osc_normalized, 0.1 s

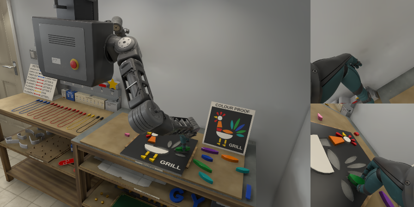R 250 -502 53, 5 -10 -99, 89 46 0, 8, tips 15 31 124, 16 64 125, 7 45 64, -10 42 56. L 540 61 481, 0 0 -100, -100 0 0, 96, tips 15 12 123, 21 -106 124, 4 -106 125, -13 -107 122. Base. Camera -760 -721 737, 85 35 -38, 41 -91 7

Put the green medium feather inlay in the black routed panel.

[0.002, 0.001, -0.007, 0.006, -0.019, -0.014, 1.00, 0.000, 0.000, 0.000, 0.000, 0.000, 0.000, 0.000, 0.000, 0.000, 0.000, 0.000, 0.000, 0.000, 0.000, 0.000, 0.000, 0.000, 0.000, -1.00, 0.000, 0.000, 0.000, 0.000, 0.000, 0.000, 0.000, 0.000, 0.000, 0.000, 0.000, 0.000, 0.000, 0.000, 0.000]
